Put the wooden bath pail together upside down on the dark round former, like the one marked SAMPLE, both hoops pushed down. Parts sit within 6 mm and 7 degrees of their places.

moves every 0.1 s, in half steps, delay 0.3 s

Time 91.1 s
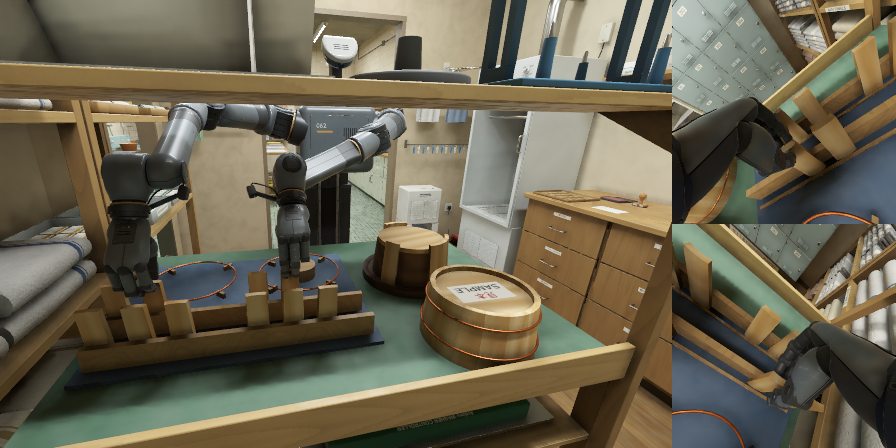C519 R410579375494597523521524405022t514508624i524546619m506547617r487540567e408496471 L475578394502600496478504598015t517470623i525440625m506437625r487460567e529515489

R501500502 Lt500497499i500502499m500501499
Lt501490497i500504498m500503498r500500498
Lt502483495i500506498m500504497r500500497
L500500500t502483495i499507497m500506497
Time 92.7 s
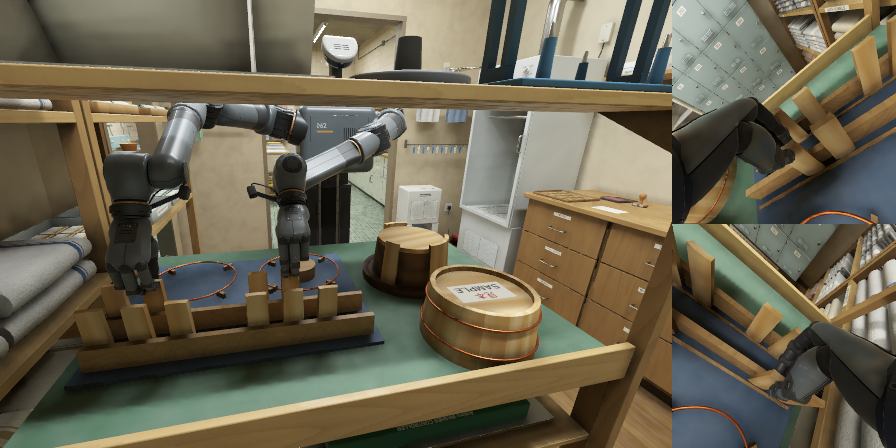C519 R409579377494597523521524405011t516519625i524546619m506547617r487540567e407495472 L475578394501600496478504598006t517466623i524445625m506443624r487459558e528515489

Rt502511499i500499499
Rt502514498m500498500
Rt502514497i500497498m500497499
Rt502515497i500495497m500495498
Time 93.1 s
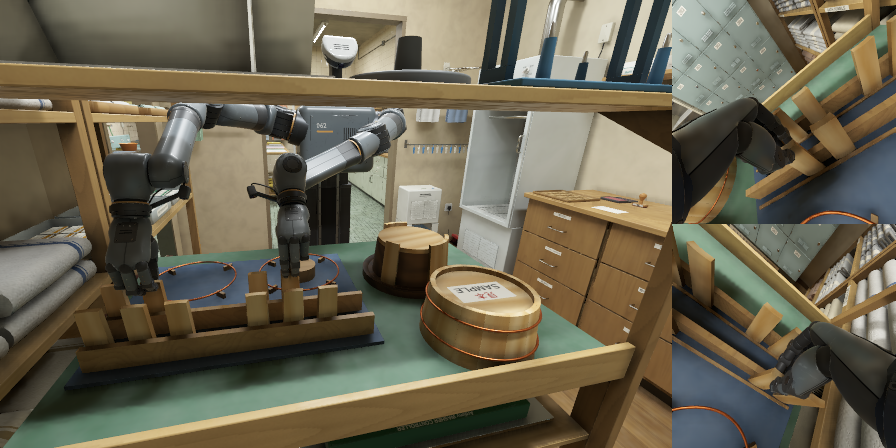C519 R410579377494597523521524405006t517525626i524547620m506548618r487540567e407495472 L475578394501600496478504598006t517466623i524445625m506443624r487458556e528515489

R502498499t502515497m500495497 L500498500
R501478498 L500482500
R502454501500498500500 L502462499e516464491
R506432521500492500500 L509440504500504500500e536446480
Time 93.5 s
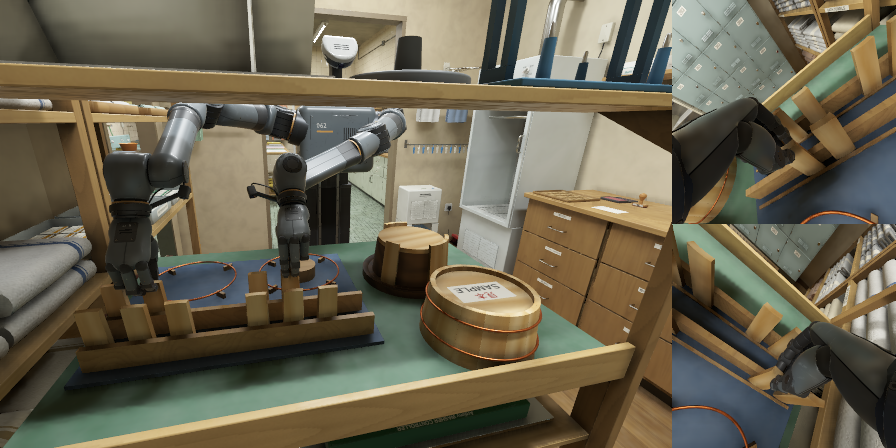C519 R409579377494597523521524405005t517527626i524549620m506549619r487540567e407495472 L475578394501600496478504598006t517466623i524445625m506443624r486458556e528515489

R515426546500486500500 L518426512500506500500
R539448572499480498500 L544426525500510500500
R566478588501474498500 L568434537500514500500
R596496577502468499500e473476538 L587444546501518502500
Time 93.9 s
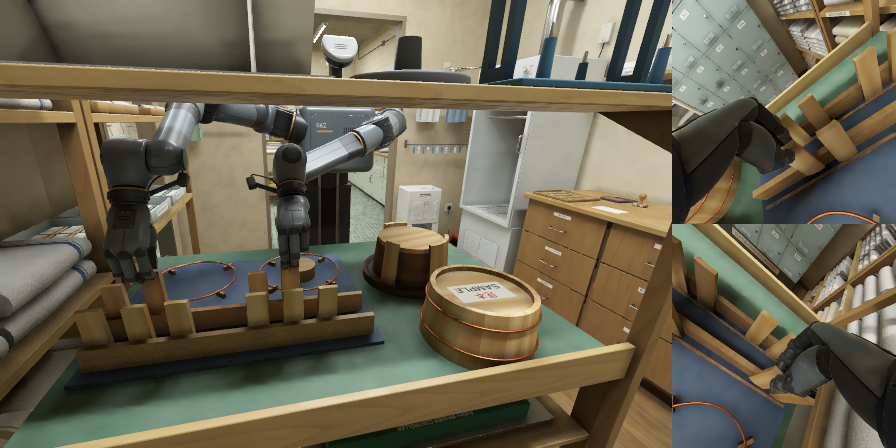C519 R410571378493597523523524406005t518527626i524549620m506548618r487540567e404490475 L476571394502600496479504598006t517466623i524445625m506443624r486458556e532509487

R619500556502464499500e498482509 L594452549501520502500
R632502540502458499500e515490488 L599456550502522501500
R631502532502454499500e526494474 L599458550502524501500
R630500528502452499500 L597460550502524499500
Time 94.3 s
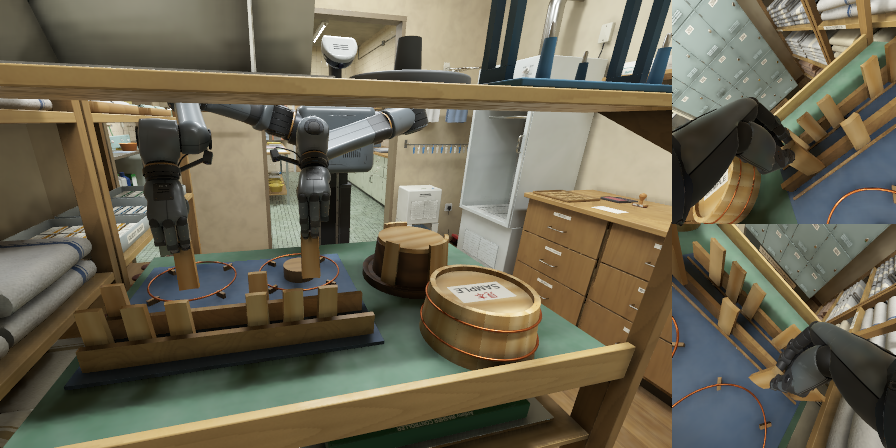C519 R423564394489597521540524412005t518527626i524549620m506548618r487540567e395482486 L488557401501600495489505599006t517466623i524445625m506443624r486458556e558497483

R630498528500448500500 L597462552502526499500
R630500528500444500500 L600470553502530499500
R628500527499442498500e554504456 L602474553502532499500
R621500527501442498500e559506457 L602482555502534499500
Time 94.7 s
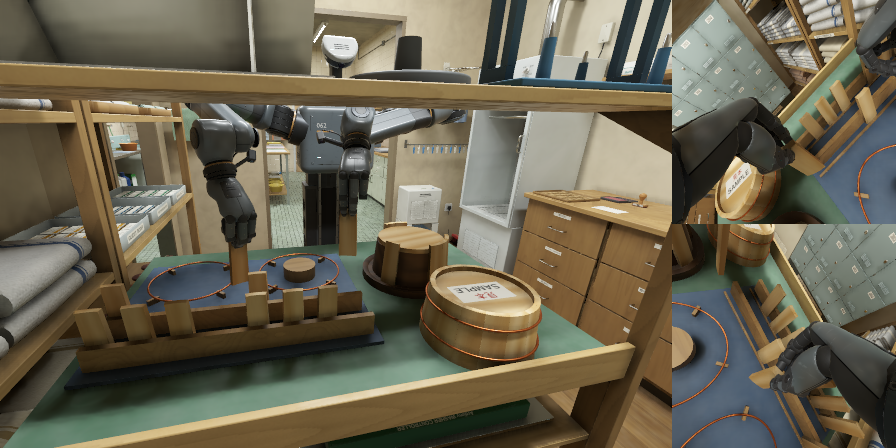C519 R451564401482597517567525430005t518527626i524549620m506548618r487540567e400481482 L509548412500600495506505600006t517466623i524445625m506443624r486458556e586490492

R615498524502442499500e561512458 L602486555502536499500
R606500525500442500500e564518460 L602492555502538499500
R602500524499440498500e567520463 L604494552502540499500
R600500522499440498500e571524466 L606498552502542499500
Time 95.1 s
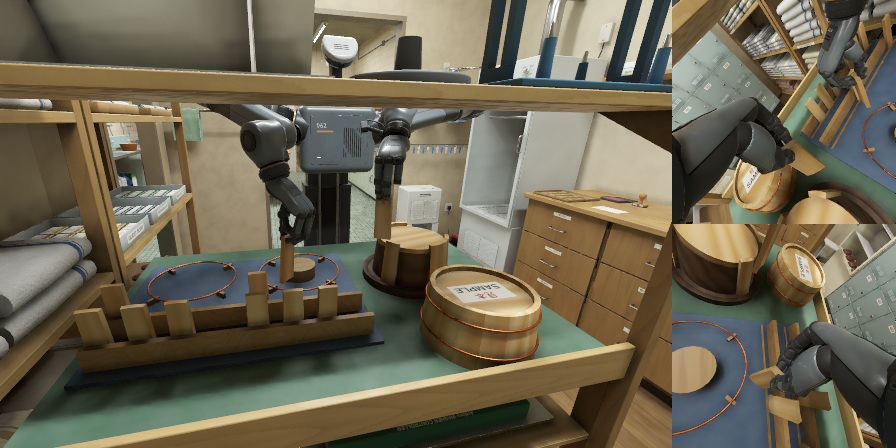C519 R475564406477597509588525460005t518527626i524549620m506548618r487540567e411482472 L528542422499600495525505597006t517466623i524445625m506443624r486458556e607487509

R597500521500440500500e575526471 L604500552502544499500
R593500520500440500500e582528473 L606502554502546499500
R590498519499440498500e585526479 L604504552502548499500
R588500519499438498500 L597518550502552501500
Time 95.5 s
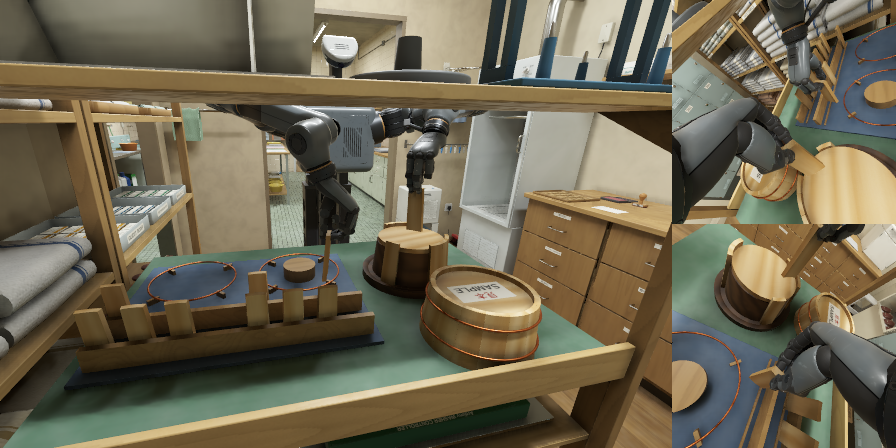C519 R501564411475597497597525507005t518527626i524549620m506548618r487540567e426486464 L553541435498600496555504583006t517466623i524445625m506443624r486458556e619484530

R584500518500438500500 L587538544502554501500
R581500517500440500500 L560570529502554499500
R581502515500440500500 L530594512502554499500
R573510517498438501500e609522520 L509598504502550499500
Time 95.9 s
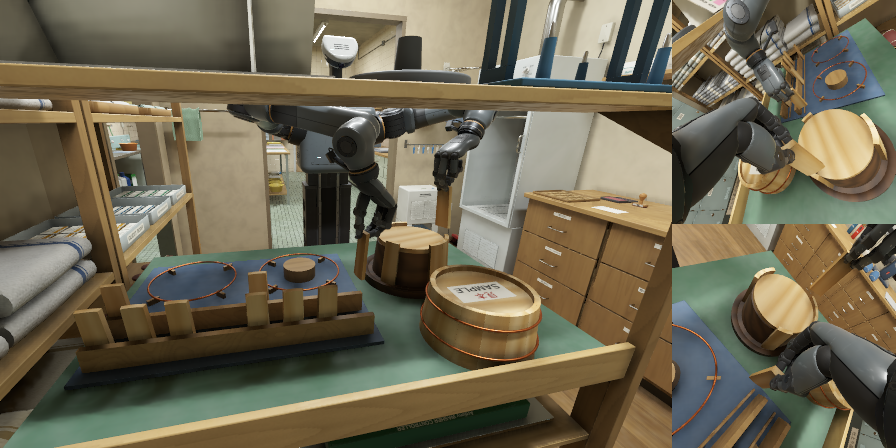C519 R521564416479597487583525550005t518527626i524549620m506548618r487540567e444492459 L574542447497600497581504559006t517466623i524445625m506443624r486458556e623485544

R565520519498440499500 L500588500502544499500
R543528521499454498500 L498566501502530499500
R520536521500470500500 L498544501500518500500
R505524511498484501500 L498522501
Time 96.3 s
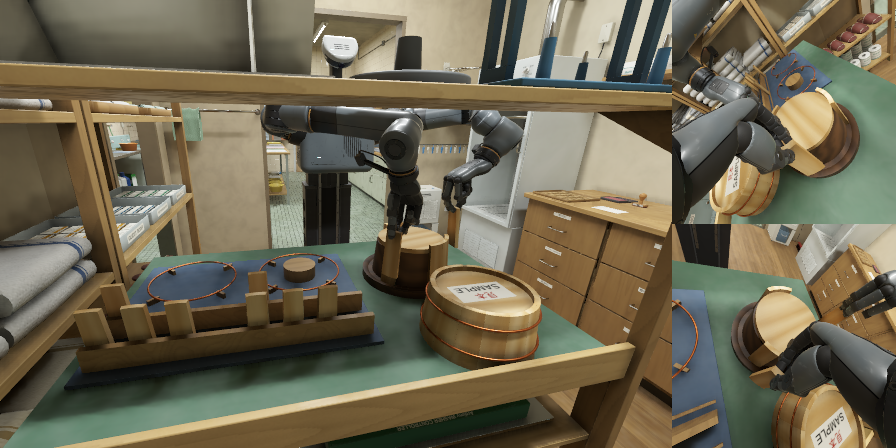C519 R538565419487597479552525582005t518527626i524549620m506548618r487540567e467499461 L582560451496600499597504524006t517466623i524445625m506443624r486458556e624493538

R499508504 L496508501
Le499494496
hold
hold
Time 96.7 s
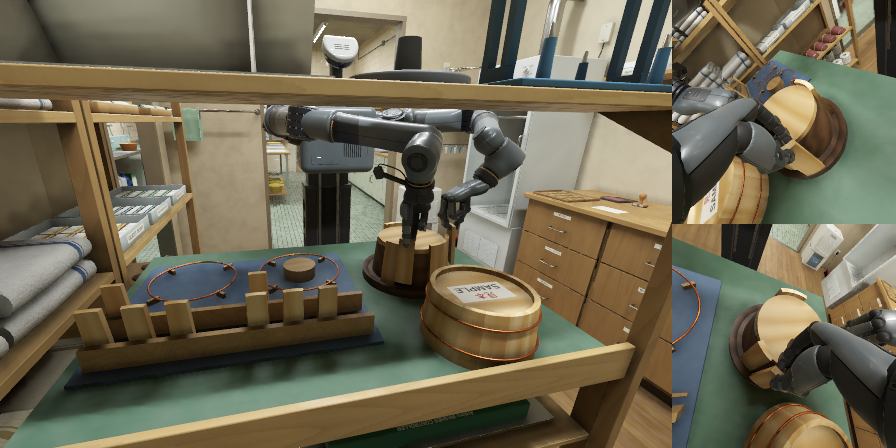C519 R545572423493597476530525592005t518527626i524549620m506548618r487540567e477504465 L582571451496600500600504508006t517466623i524445625m506443624r486458556e622499532

R502506506500492500500 L490506503501494498500
R503512512498486501500 L482510503501490496500
R504514515497486503500 L480512503501492498500
R504512513499488502500 L482510501
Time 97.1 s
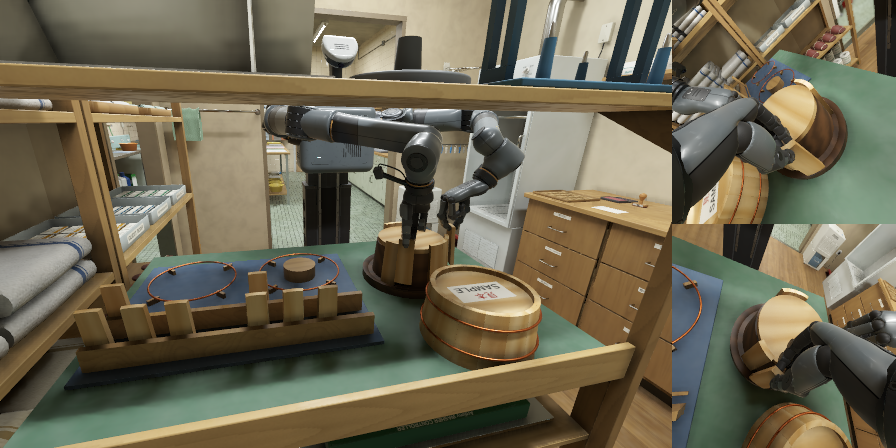C519 R545572423493597476530525592005t518527626i524549620m506548618r487540567e477504465 L582571451496600500600504508006t517466623i524445625m506443624r486458556e622498532

R504512513500494500500 L485512498t503485495i499510496m500506497r500499500
R501510510500502500500 L493512496499502498500
R498508507 L495508497
R500506506 L496504499
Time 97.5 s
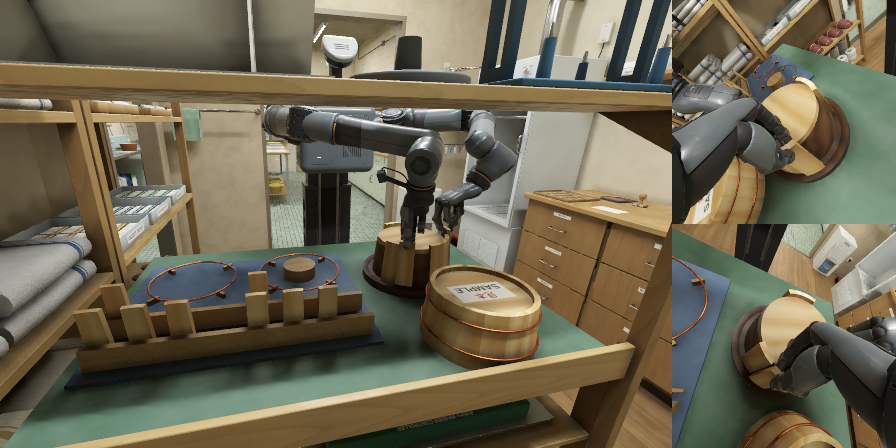C519 R545574425494596474522527594005t518527626i524549620m506548618r487540567e478505465 L579573451498600502599502513006t517466623i524445625m506443624r486458556e622498532

hold
hold
Rm500498498 L500500500
Rt502517496m500497498
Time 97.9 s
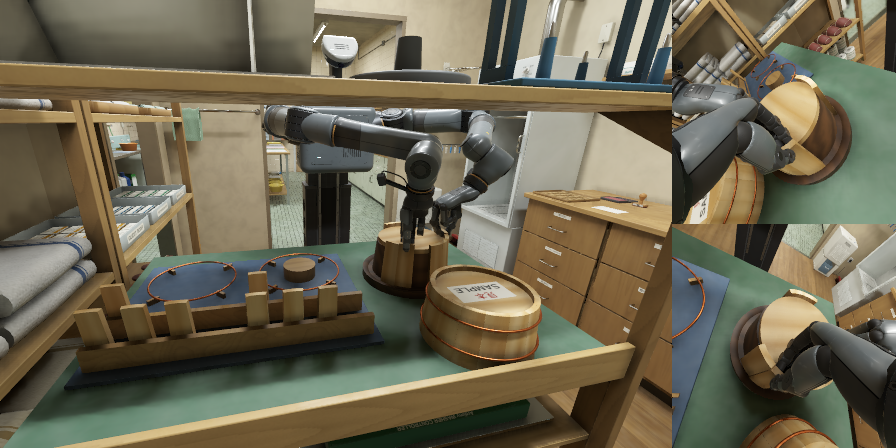C519 R546576427494596474521526594005t518527626i524549620m506548618r487540567e477505465 L577575451499600501599501512006t517466623i524445625m506444624r486457556e622499530

Rt500500498i500499500m500496497
Rt499493500i500499500m500495497
Rt498487500i500499500m500494496
Rt498487500
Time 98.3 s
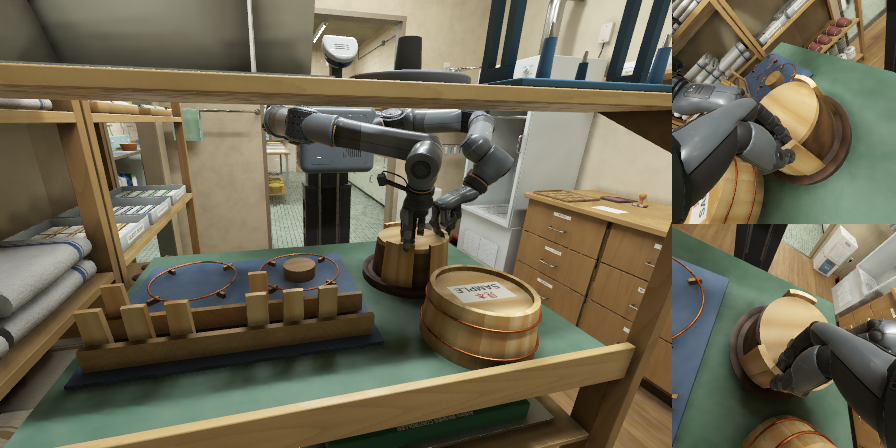C519 R546576428494596474521526594005t518527626i524549620m506549618r487540567e477505465 L577575451498600501599501512006t517466623i524445625m506444624r486457556e622499530

Rt498487499i500501500m500500501
Rt498487499i500501500m500503502
Rt498488499m500504503
Rt498490498
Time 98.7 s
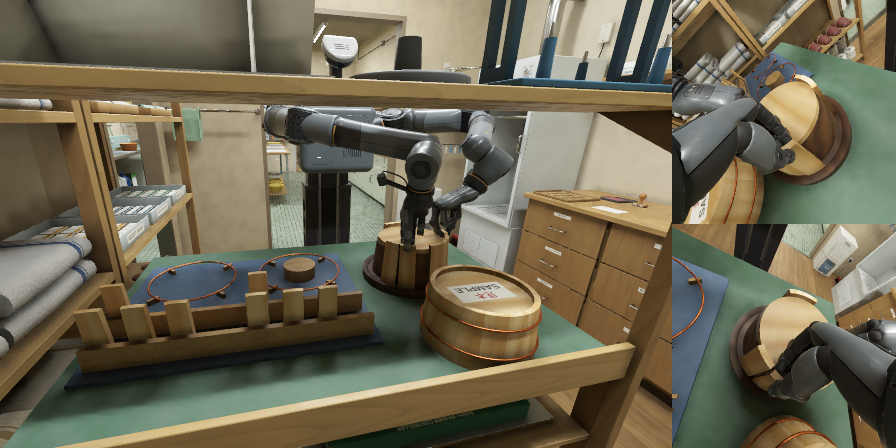C519 R546576428494596474521526594013t517516626i524548620m506543615r487540567e477505465 L577575451498600501599501512006t517466623i524445625m506444624r486457556e622499530

hold
hold
Rt500501499
hold
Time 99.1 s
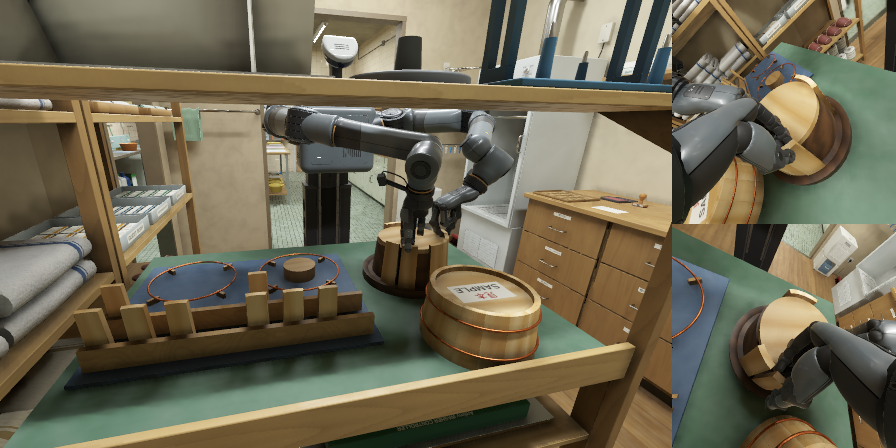C519 R546576428494596474521526594029t514502624i524549620m506546617r487540567e477505465 L577575451498600501599501512006t517466623i524445625m506444624r486457556e622499530

hold
R499500502 Lt501489496i499507497m500504498
R500498506 L498502501t500496499i500502499m500501499
R502494506 Lt500501500i500499500m500499500
R501486504 Lt500501500i500499500m500499500
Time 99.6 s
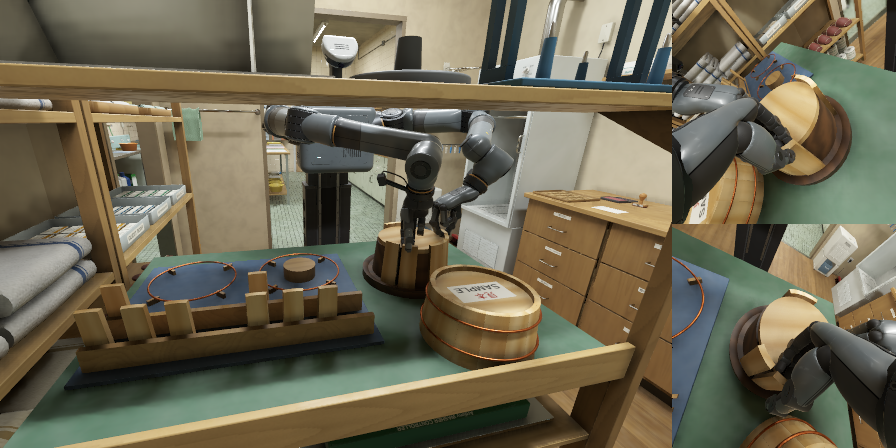C519 R546576428494596474521526594030t514502623i524549620m506547618r487540567e477505465 L577575451498600501599501512006t517466623i524445625m506444624r486457556e622499530

R499478504t501503501 L500498500t500501500i500498500m500498500
R499472502t501505501e491476496 L500496500t500502500i500497500m500497500e498500501
R489466497500504500500t501506501 L500482500t500505500i501492500m500493500r500501502e500492500
R472466489500510500500 L498470499t500509500i501488500m500490500r500501505e500488500
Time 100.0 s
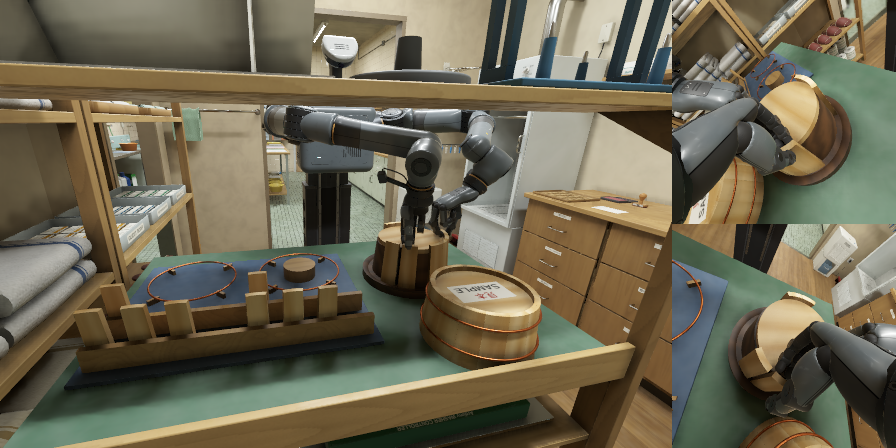C519 R546574429494596474521526594030t514502623i524549620m506547618r487540567e476505464 L577576451498600501599501512009t517469624i524444625m506442624r486457556e622499530

R447478479504530499500 L488462485500496500500t500506500r500501505e496484493
R425492469506550498500 L474464468500490500500t500503500r500501505
R413498462507560496500 L459474443501484498500r500501505
R413498462507562496500 L448490425501480496500r500501504
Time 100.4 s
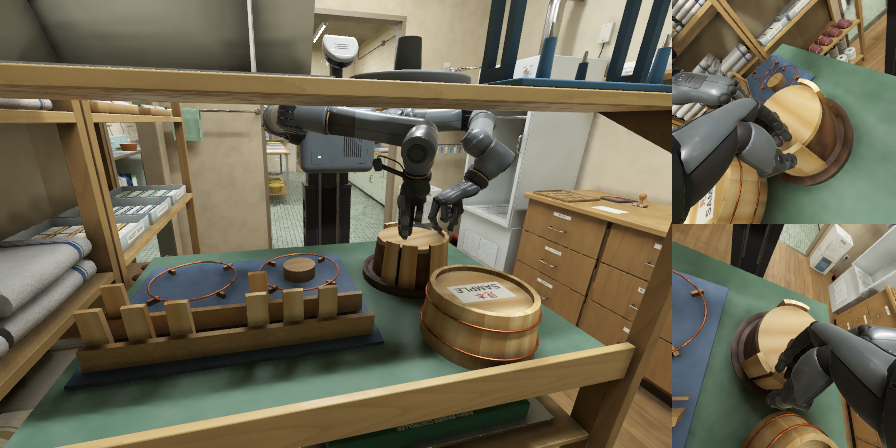C519 R542568427493596474527527593024t515507624i524549620m506547618r487540567e472499463 L577571450498600501599502513024t517475624i525434625m506434624r487458559e622498531

R413500464507562496500 L444498416501474496500r500501503
R413498464505562495500e402482506 L442498417501470496500r500501502
R414498466505560495500 L438496419499466496500
R413496464504560493500 L433496423498460494500e455488442
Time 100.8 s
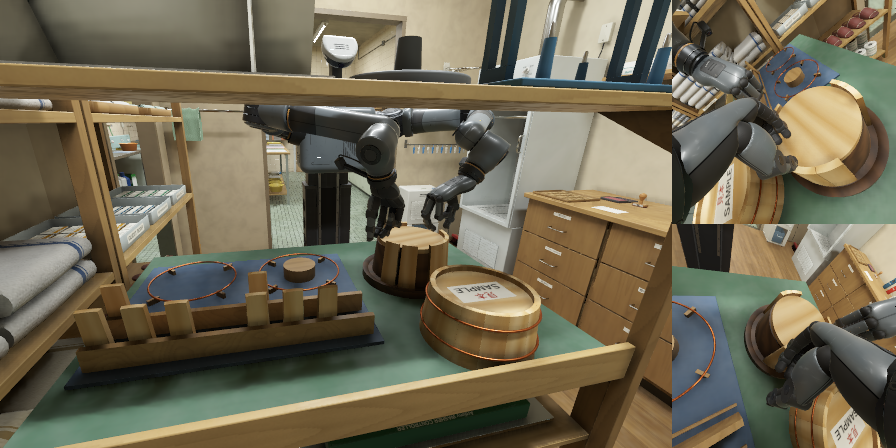C519 R526567421486598483561522576024t515508624i524549620m506547618r487540567e451497459 L569567439500600502597500523029t517476624i526431625m506431624r487459565e618497523

R411498464502562493500 L428498428500458494500e449480443
R411498464502562493500 L426500433502456493500e444476447
R411500464502562493500 L424500444502454493500e441472450
R414500466500560494500 L425500454503452495500
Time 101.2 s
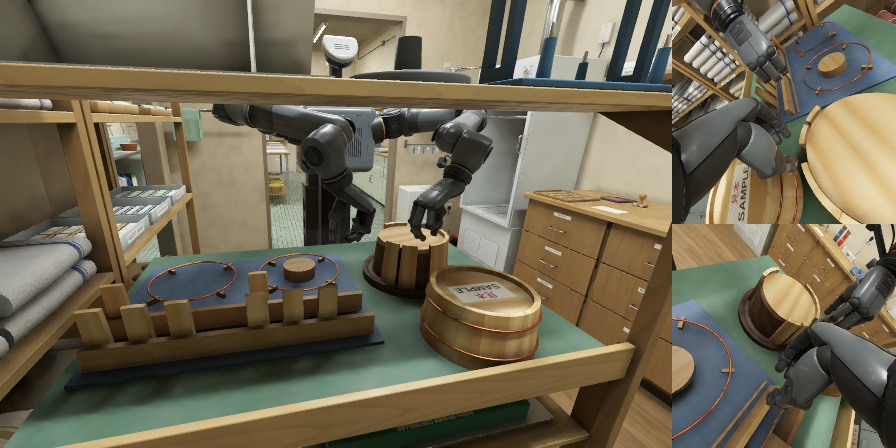C519 R505567412485599494592516536024t515508624i524549620m506547618r487540567e431494461 L554566420503600504586495550029t517476624i526431625m506431624r487460566e609497509

R414500466498560494500 L425500463503454495500
R412500466498562494500e444480538 L427502468503454495500
R412500466498562492500e450478539 L429502474503452495500
R412500466496562493500e458478536 L432502479505452495500
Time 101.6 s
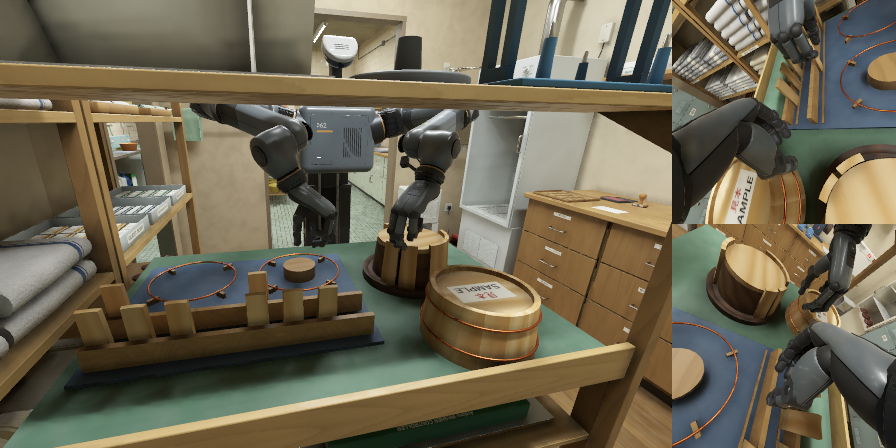C519 R486567405489599501599511491024t515508624i524549620m506547618r487540567e415490468 L538566409505599509564489576029t517476624i526431625m506431624r487460566e596492498

R412500466496560495500e462484535 L435504483505454496500
R414500466496560495500e469486531 L435504483505454496500
R414502466495562495500 L438502484506452498500
R414504466495562495500 L439502484506452498500
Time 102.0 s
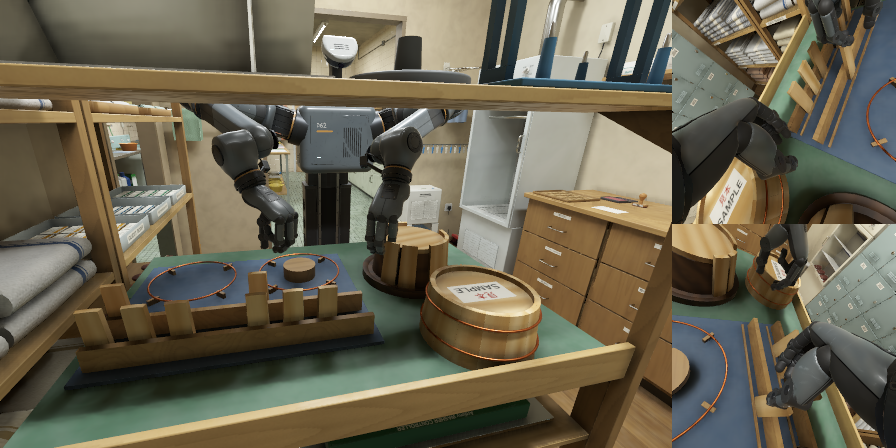C519 R467567397495600502585505447024t515508624i524549620m506547618r487540567e404486476 L523567403505599515534484593029t517476624i526431625m506431624r487460566e581488490

R416504467493560498500 L444502484506454498500
R419502468493558498500 L448502483506458498500
R433500475494548500500 L459502486504466499500
R451502480496534499500 L470502490502476499500
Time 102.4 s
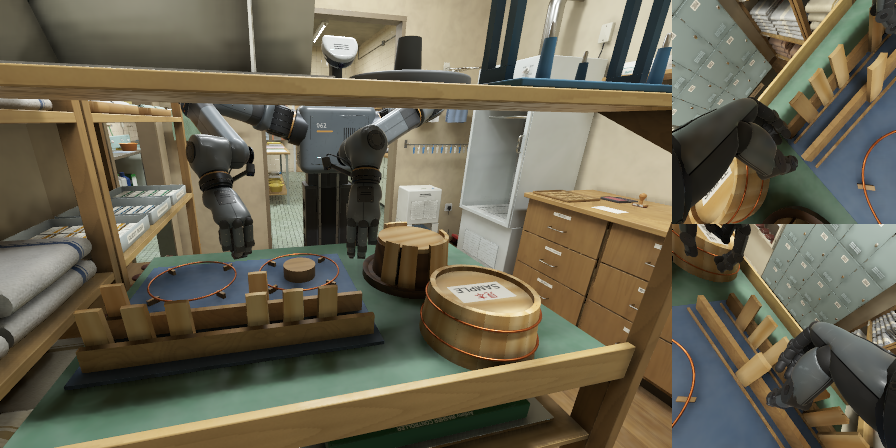C519 R448567390500600500553500415024t515508624i524549620m506547618r487540567e398484483 L510567400500598521500479598029t517476624i526431625m506431624r487460566e565489485

R474502489498518501500 L486500494
R493500496 L497502497
L502500499500500500500
hold
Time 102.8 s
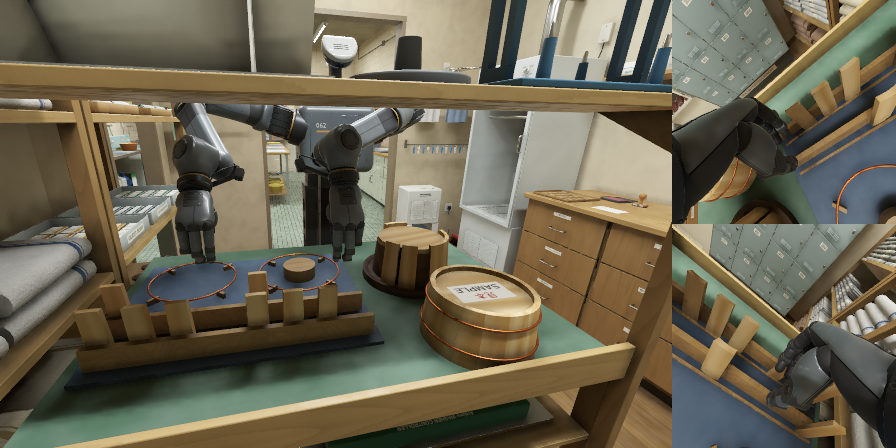C519 R435568384501600497524497403024t515508624i524549620m506547618r487540567e394485486 L501567397495597523478477595029t517476624i526431625m506431624r487460566e550494484

hold
hold
Re509486495 L500500500
Re515474494 Le496494501
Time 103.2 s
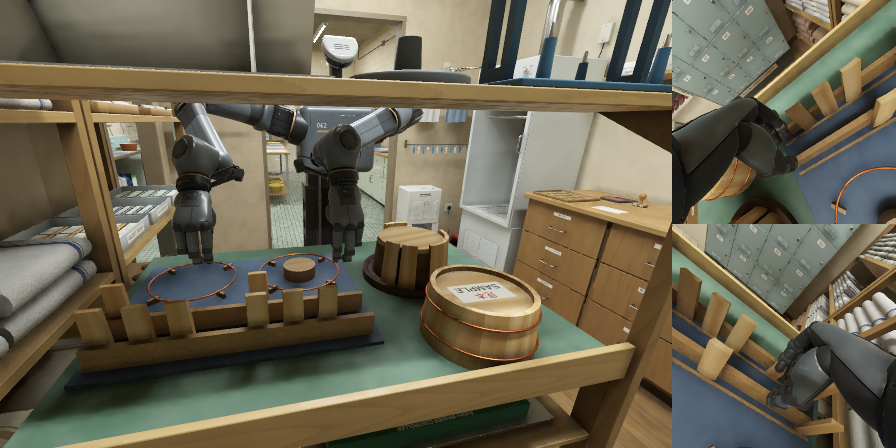C519 R435568384500600497523497403024t515508624i524549620m506547618r487540567e394485486 L501567397495597523478476595029t517476624i526431625m506431624r487460566e549495484

Re517472493
R501502502e519474493
Re521472492
Re521474492
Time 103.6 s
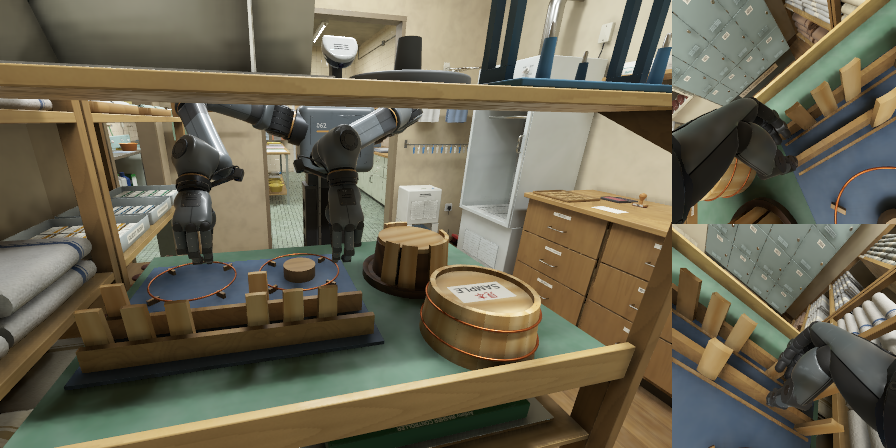C519 R435568384500600497523497403024t515508624i524549620m506547618r487540567e396482485 L501568397495597523478476595029t517476624i526431625m506431624r487460566e548495484

R500498500
hold
hold
hold
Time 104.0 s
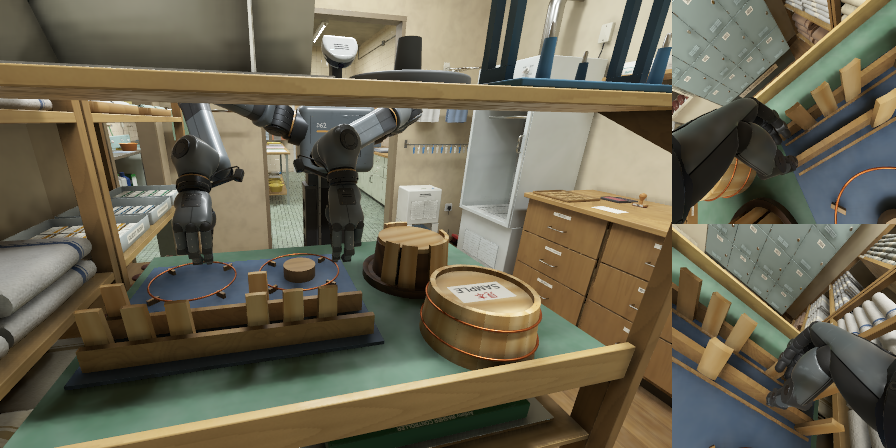C519 R435568384500600496523497403024t515508624i524549620m506547618r487540567e400477483 L501568397495597523478477595029t517476624i526431625m506431624r487460566e548494484

Re492510502
Re479526508
Re472536512
Re474538511
R500498500e478534510
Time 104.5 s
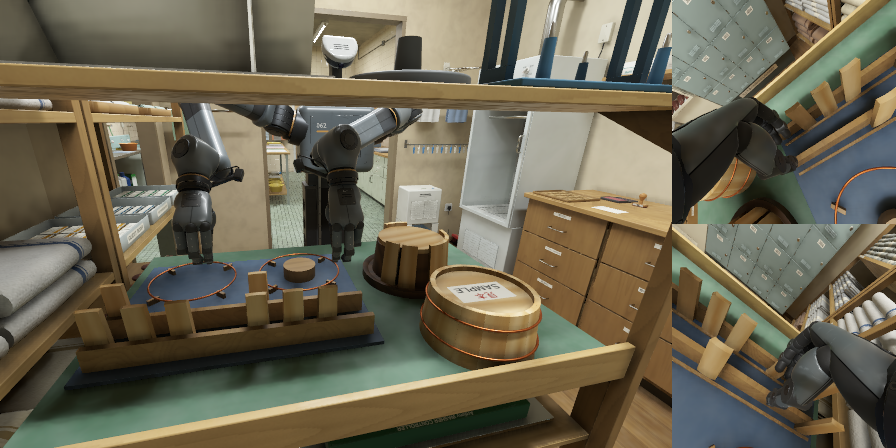C519 R435568384500600496523497403024t515508624i524549620m506547618r487540567e400477483 L501568397495597523478476595029t517476624i526431625m506431624r487460566e548494484

Re480534510
Re482534509
R500500500e484534509
Re486534508
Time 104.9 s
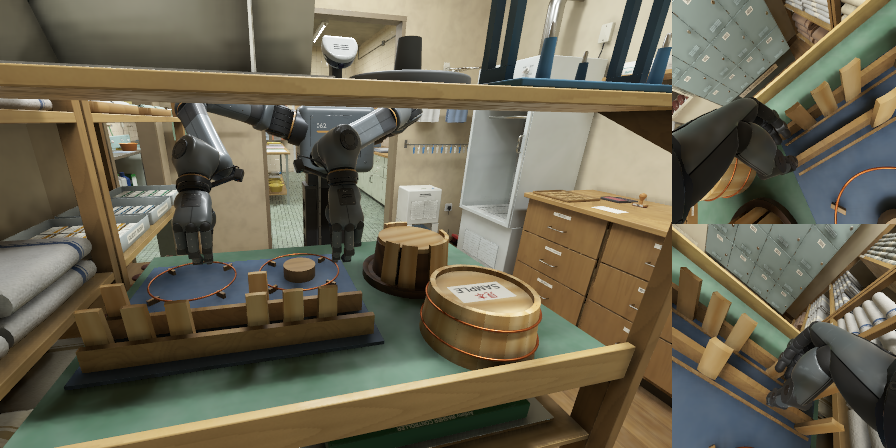C519 R435568384500600497523497403024t515508624i524549620m506547618r487540567e395485485 L501568397495597523478477595029t517476624i526431625m506431624r487460566e548494484

Re488532508
R500498500e488536508
Re489534507
Re491534507
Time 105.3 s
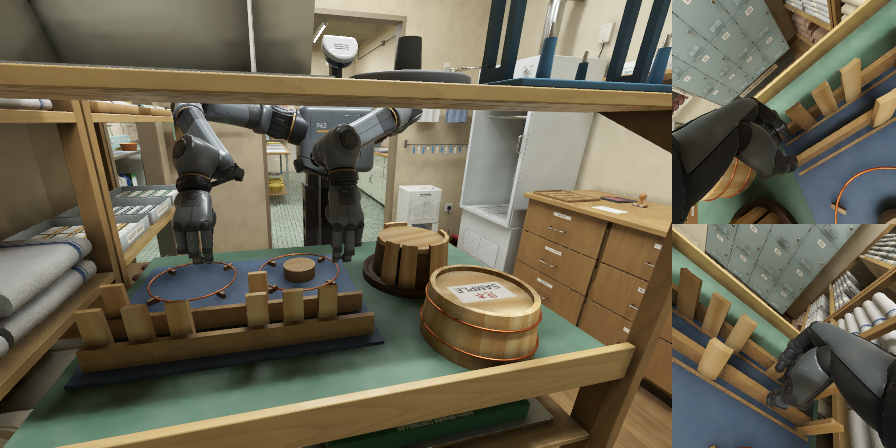C519 R435568384500600497523497403024t515508624i524549620m506547618r487540567e391492487 L501568397495597523478477595029t517476624i526431625m506431624r487460566e548494484

Re491540507
R502498499498500501500e491542507
Re495542505 Le500500500
Re497546505
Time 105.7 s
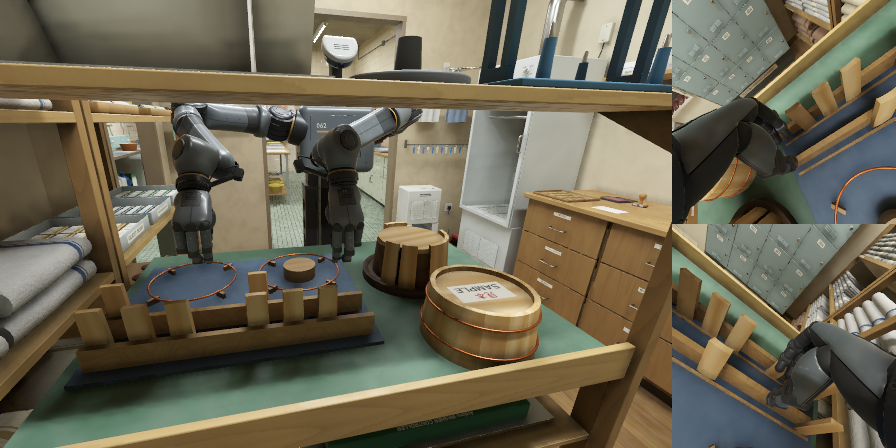C519 R435568384500600497523497403024t515508624i524549620m506547618r487540567e389499489 L501568397495597523478477595029t517476624i526431625m506431624r487460566e548495484

R502500499e501552502
R501498498e503554503
Re505558505
Re510564506
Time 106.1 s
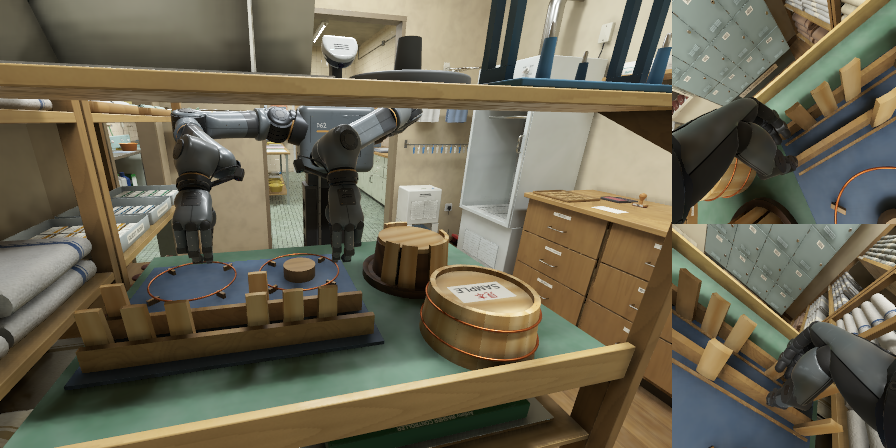C519 R435568384500600496523496403024t515508624i524549620m506547618r487540567e388509490 L501568397495597523478476595029t517476624i526431625m506431624r487460566e548494484

Re516570504
R502498499e521570502
R502498499e528572503
Re535572501
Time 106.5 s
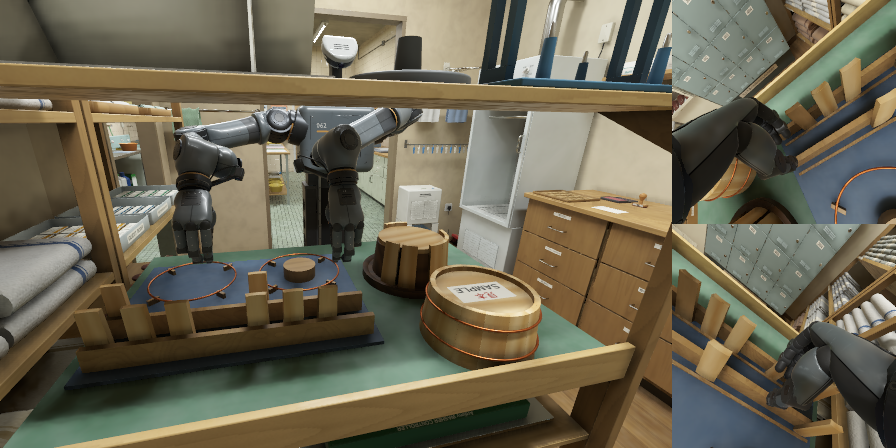C519 R435568384500600496523496403024t515508624i524549620m506547618r487540567e389521491 L501568397495597523478476595029t517476624i526431625m506431624r487460566e548494484

R498500501e527550501
Re513520501
hold
hold
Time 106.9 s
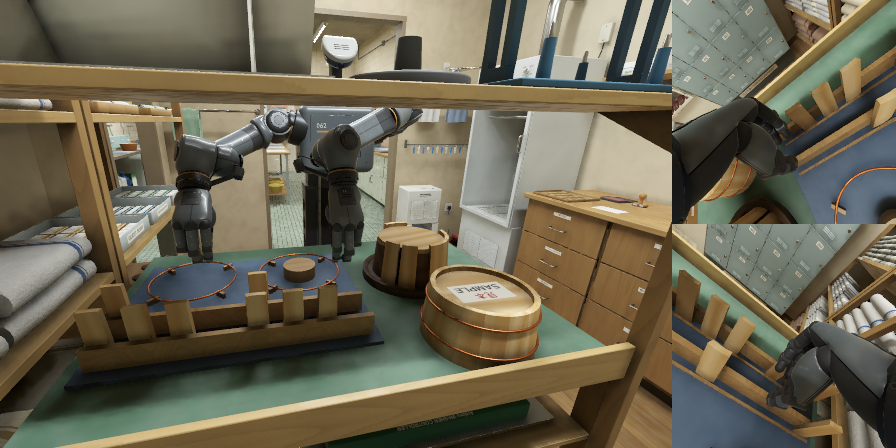C519 R435568384501600497523497403024t515508624i524549620m506547618r487540567e395537492 L501568397495597523478477595029t517476624i526431625m506431624r487460566e548494484

hold
R502498499e508512500
R502498499498500501500e527536499
R502500499e543552498
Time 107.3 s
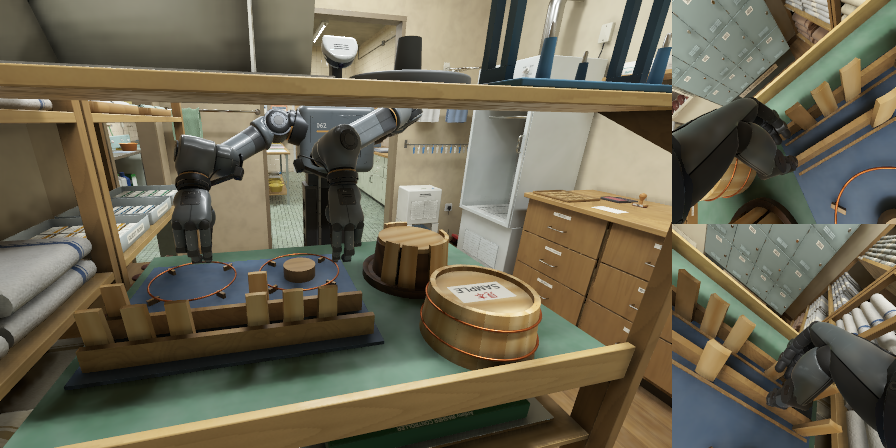C519 R434568384500600497523497403024t515508624i524549620m506547618r487540567e396539492 L501567397495597523478477595029t517476624i526431625m506431624r487460566e548494484

R500500500e551554496
Re556550493
R500500500e560544492
R499498498e564538491
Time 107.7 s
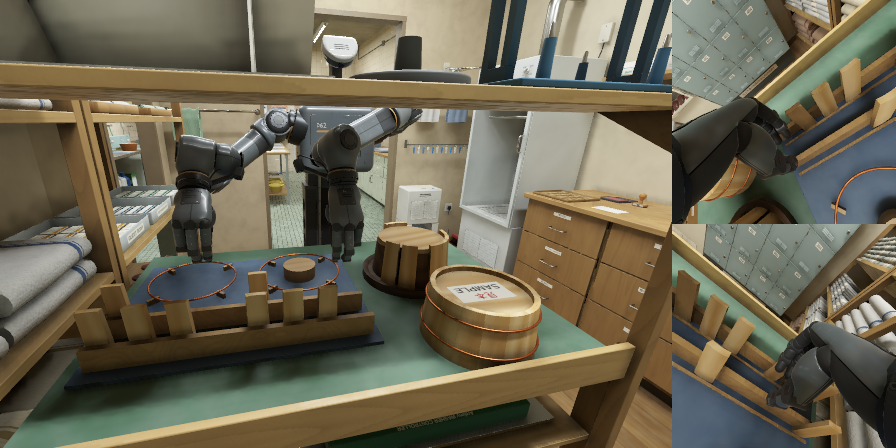C519 R435567384500600496523496403024t515508624i524549620m506547618r487540567e401546492 L501567397495597523478477595029t517476624i526431625m506431624r487460566e548494484

Re564532491
R500498500e546520494
Re518508497
hold
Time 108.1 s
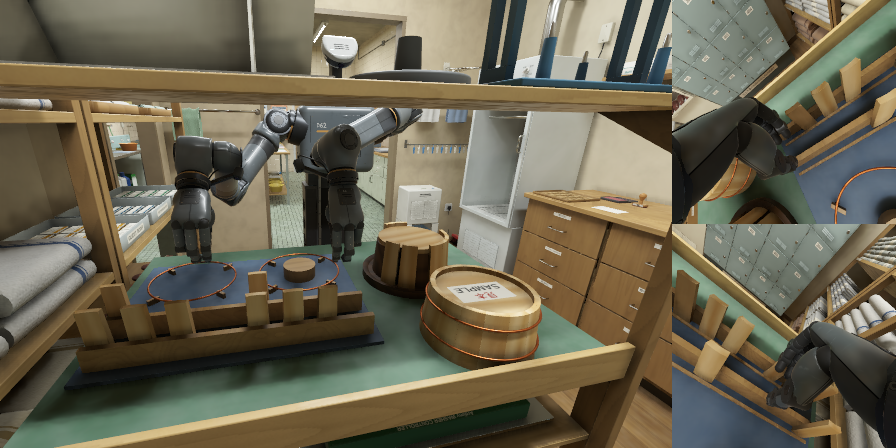C519 R435568384501600496523496403024t515508624i524549620m506547618r487540567e414556490 L501567397495597523478477595029t517476624i526431625m506431624r487460566e548494484

hold
hold
hold
B499500505
